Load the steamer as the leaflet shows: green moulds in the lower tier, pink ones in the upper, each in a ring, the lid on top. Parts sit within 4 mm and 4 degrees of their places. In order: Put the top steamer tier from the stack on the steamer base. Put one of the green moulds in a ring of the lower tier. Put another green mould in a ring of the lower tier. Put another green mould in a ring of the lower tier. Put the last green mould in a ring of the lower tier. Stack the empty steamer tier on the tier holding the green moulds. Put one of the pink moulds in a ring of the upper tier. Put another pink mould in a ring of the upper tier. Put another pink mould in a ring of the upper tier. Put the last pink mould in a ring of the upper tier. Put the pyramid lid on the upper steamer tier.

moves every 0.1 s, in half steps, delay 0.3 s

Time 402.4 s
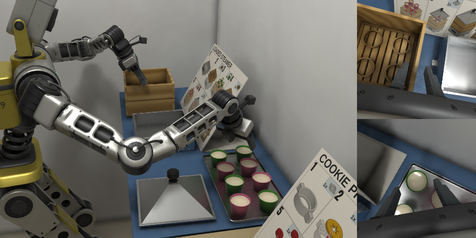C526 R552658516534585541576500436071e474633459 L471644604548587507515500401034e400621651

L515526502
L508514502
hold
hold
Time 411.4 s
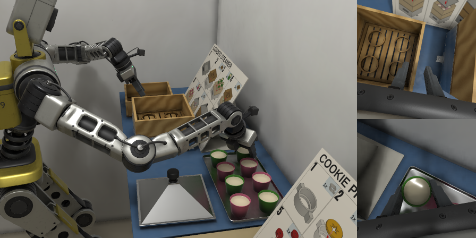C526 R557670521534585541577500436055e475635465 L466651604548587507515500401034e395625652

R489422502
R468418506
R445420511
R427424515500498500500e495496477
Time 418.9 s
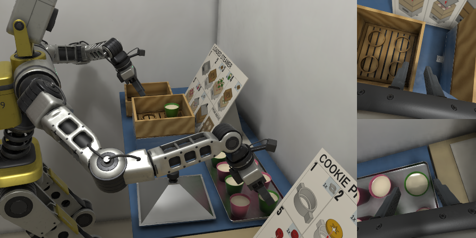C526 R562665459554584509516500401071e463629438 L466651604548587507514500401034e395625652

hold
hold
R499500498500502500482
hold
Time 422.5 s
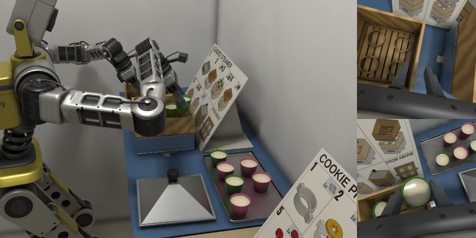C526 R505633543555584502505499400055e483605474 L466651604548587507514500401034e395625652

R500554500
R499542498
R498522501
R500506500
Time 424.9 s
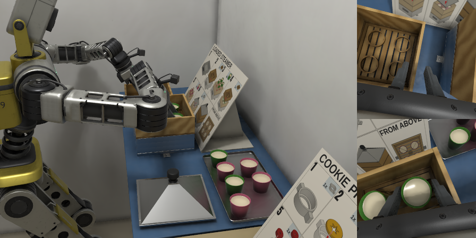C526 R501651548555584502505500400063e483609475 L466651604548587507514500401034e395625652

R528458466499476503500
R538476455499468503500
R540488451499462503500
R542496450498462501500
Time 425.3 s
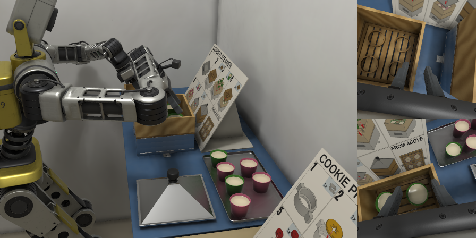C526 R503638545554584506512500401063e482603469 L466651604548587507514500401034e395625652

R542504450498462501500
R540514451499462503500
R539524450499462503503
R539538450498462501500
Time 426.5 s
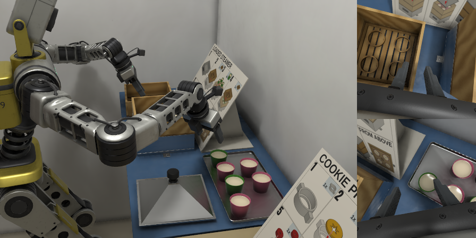C526 R529654513529587541581501442071e466611435 L466651604548587507514500401034e395625652

hold
R500500500
hold
R501504502
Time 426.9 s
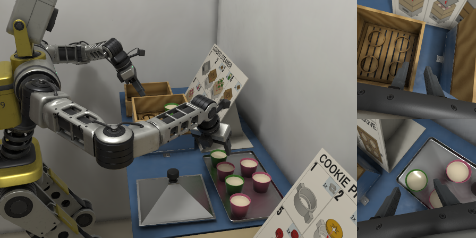C526 R532659508524586544587500452071e466611435 L466651604548587507514500401034e395625652

R504516510498500501500
R507528515
R510540520
R512544523
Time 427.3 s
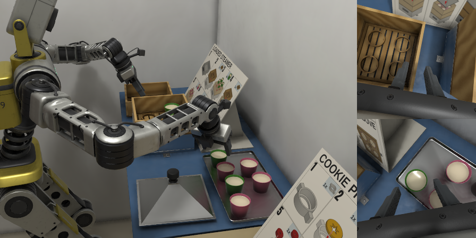C526 R532660509524587544588500452071e466612436 L466651604548587507514500401034e395625652

R510540520
R507528515
R503514508
hold
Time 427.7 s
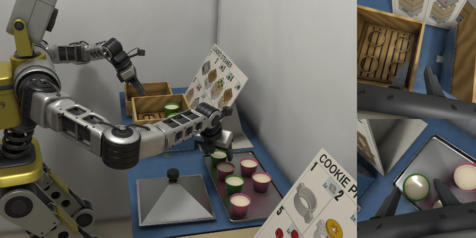C526 R534669514524587544588500452071e469615440 L466651604548587507514500401034e395625652

hold
R502500499500500500482
hold
R500500500
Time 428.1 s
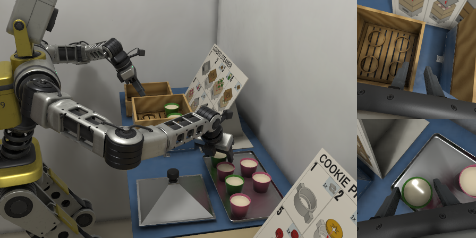C526 R535670515524587544588500452070e470616441 L466651604548587507514500401034e395625652

hold
hold
R500500500500500500497
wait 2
R500482500
R500464500
R498442501
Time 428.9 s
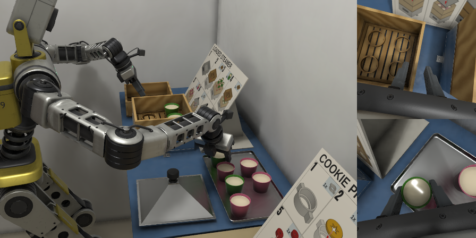C526 R535670515524587544588500452055e470616441 L466651604548587507514500401034e395625652

R495428503500502500500
R487418513500504500500
R476418522500506500500
R465416534500508500500
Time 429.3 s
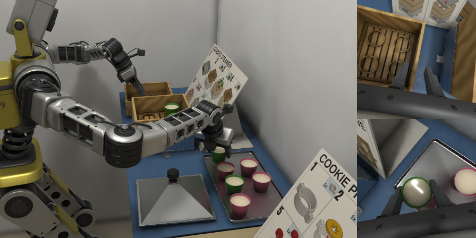C526 R534659515524587543587500451055e470612440 L466651604548587507514500401034e395625652

R454418540500510500500
R444428549498514501500
R436442556500516500500e514474519
R431462562500516500500e516478525
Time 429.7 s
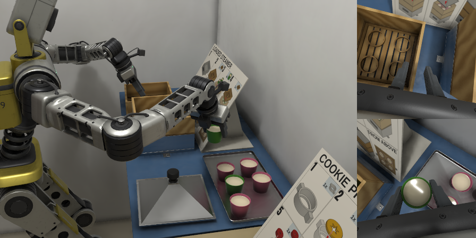C526 R529644520526587542585500447055e471607441 L466651604548587507514500401034e395625652

R425480566500518500500e521482537
R422494568500520500500e524488546
R420498569500520500500e526484552
R420500569500518500500e528486567
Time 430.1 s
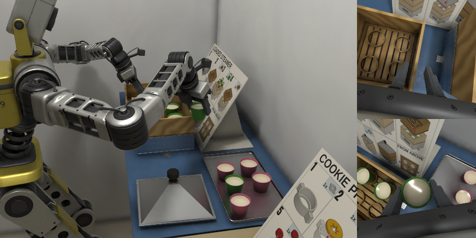C526 R513633534532587538577500436055e474603447 L466651604548587507514500401034e395625652

R422500568501518502500e527488577
R422500568501520502500e525488586
R422500568500520500500e521484598
R424502564500518500500e513480600
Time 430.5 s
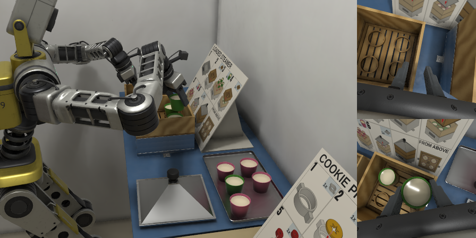C526 R498633547536587533569499427055e480600460 L466651604548587507514500401034e395625652

R431506560500516500500
R448522545501512502500
R466538528501508502500
R484552512
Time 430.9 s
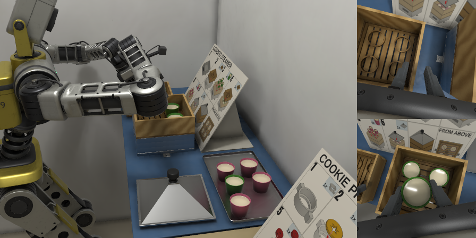C526 R482633561541587528558499419055e483596481 L466651604548587507514500401034e395625652

R495556503500502500500
R500550500
R500538500
R500520500
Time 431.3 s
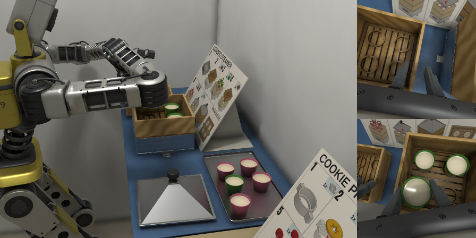C526 R476642566542587526554500416055e484601487 L466651604548587507514500401034e395625652

hold
hold
R499512498
R499524498
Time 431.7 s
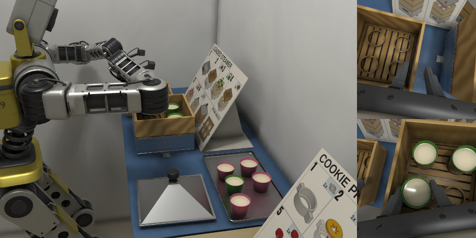C526 R476649567542587526553500415055e484604487 L466651604548587507514500401034e395625652

R500528500
R500522500
R500512500
R498504501500500500508
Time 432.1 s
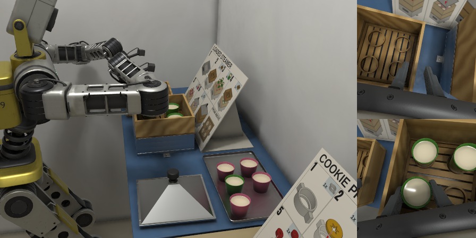C526 R475652566542587526553500415055e484606487 L466651604548587507514500401034e395625652

hold
R500502500
hold
hold
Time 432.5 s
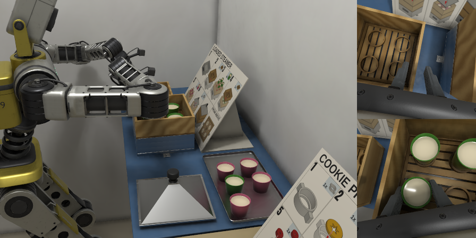C526 R475654566542587526553500416063e484607487 L466651604548587507514500401034e395625652

hold
R500478500
R500456500
R502436496500502500500
R509430487500504500500e497454492
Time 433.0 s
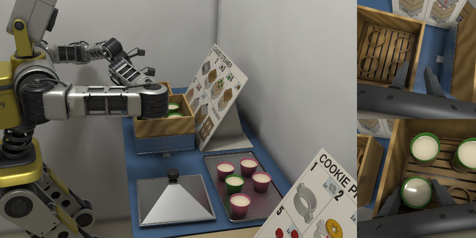C526 R475654566542587526553500415063e484606487 L466651604548587507514500401034e395625652

R526442467500514500500e500464469
R543460445500524500500e500482451
R558478423500532500500e496490434
R565488412500536500500
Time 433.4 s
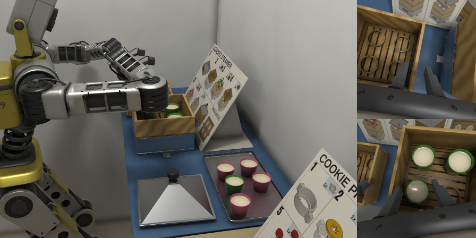C526 R477641565543587525551500414063e484598484 L466651604548587507514500401034e395625652

R569492407500538500500
R569494407499538498500
R569500407499538498500
R569506407500538500500
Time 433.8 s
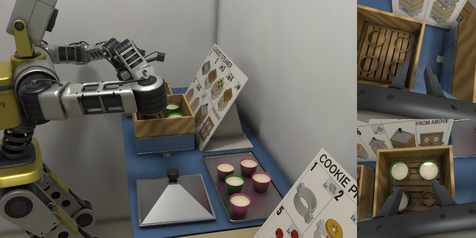C526 R489636548547587515530500404063e482597469 L466651604548587507514500401034e395625652

R569516407500538500500
R566524409499538498500
R565530412499538498500e478508450
R564536413500536500504
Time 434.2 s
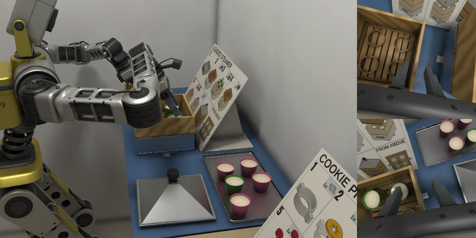C526 R504637528549587501502500400063e478600454 L466651604548587507514500401034e395625652

R562540414500536500500
R560544415500536500504
R563544416499534498500
R561544417499534498500
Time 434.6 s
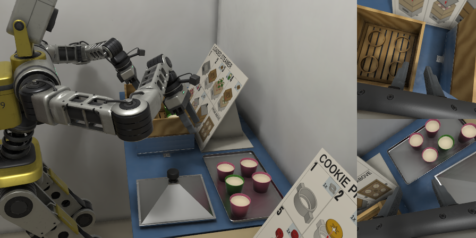C526 R517643509548587488475500403067e473603445 L466651604548587507514500401034e395625652

R558542419500534500500
R552538425500532500500
R541528441499524498500
R528520461499516498500
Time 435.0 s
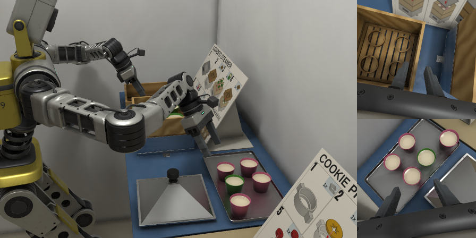C526 R530653491543587475451500413071e471606441 L466651604548587507514500401034e395625652

R513508483
hold
R500500500
hold
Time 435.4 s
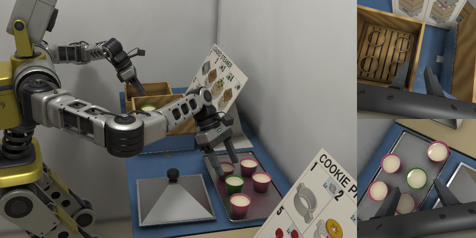C526 R538659480539587469437500422071e471608441 L466651604548587507514500401034e395625652

R502504499
R505516497
R512530493
R519540488
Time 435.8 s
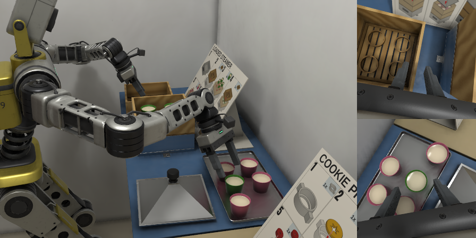C526 R538659479539587469438500422071e471608441 L466651604548587507514500401034e395625652

R521544485
R516538488e504506507
R512528493
R507514496
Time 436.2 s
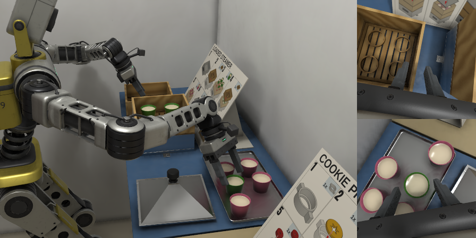C526 R542667477539587469437500422071e471611442 L466651604548587507514500401034e395625652

hold
hold
R500498500500500500482
hold
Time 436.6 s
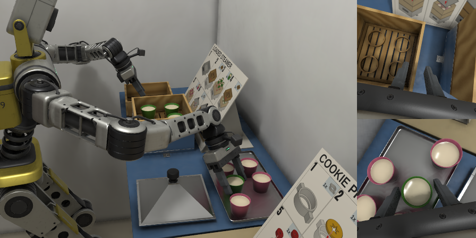C526 R543671476539587469438500422071e472611443 L466651604548587507514500401034e395625652

hold
hold
R500500500500500500497
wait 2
R498480501
R499460503
R498438504
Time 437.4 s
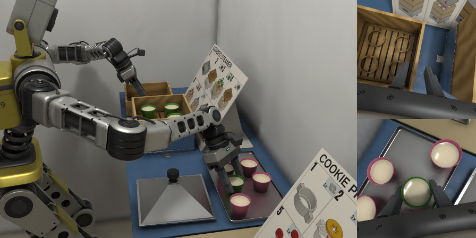C526 R543671476539587469438500422055e472611443 L466651604548587507514500401034e395625652

R493428507500498500500
R476428527500492500500
R458434545500484500500
R444440561500478500500
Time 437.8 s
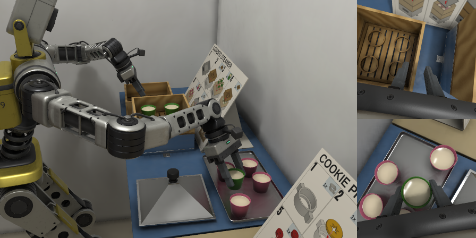C526 R543659477539587469438500422055e471608442 L466651604548587507514500401034e395625652

R438444567500476500500
R434448572501474502500e504478507 Le500500500
R432450576501474502500e507476512
R430456577500474500500
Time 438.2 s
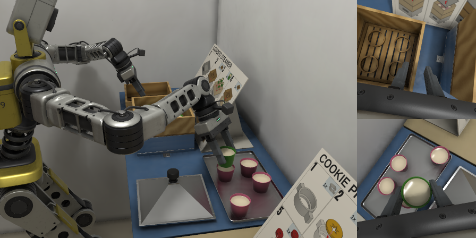C526 R534647486543586474448500415055e471604441 L466651604548587507514500401034e395625652

R428460578500472500500
R427470579500472500500
R426476582500472500500
R424486583501472502500
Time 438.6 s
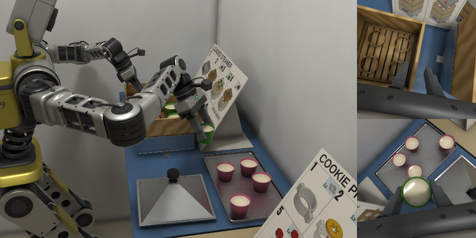C526 R519637502547586483466500406055e473600444 L466651604548587507514500401034e395625652

R423492584501470502500e522484554
R422496582500470500500e519466557
R422498582500470500500e518464562
R425500580500472500500e516470568
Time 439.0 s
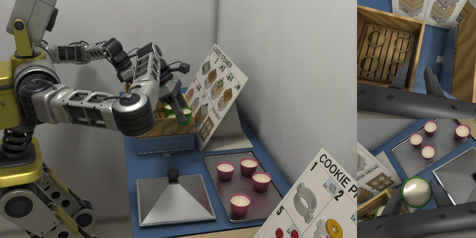C526 R503633520550587494486501401055e478597454 L466651604548587507514500401034e395625652

R429506575501474502500e510468569
R445518558501480502500e507480557
R462534541500486500500e508500540
R481550522500492500500
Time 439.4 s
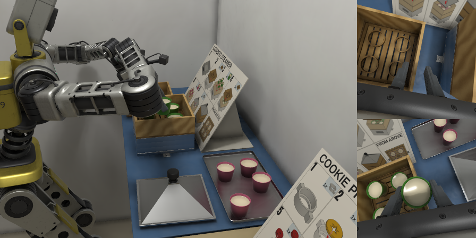C526 R487633537550586504508500400055e481590468 L466651604548587507514500401034e395625652

R493558507
R498552501
R500540500
R500522500
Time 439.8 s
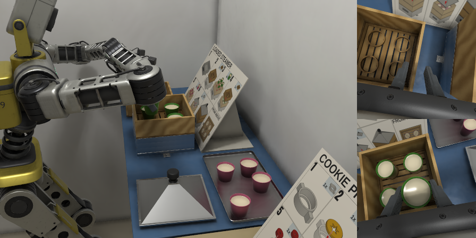C526 R480641545550586508516500401055e482593475 L466651604548587507514500401034e395625652

hold
R500500500
hold
R500502500
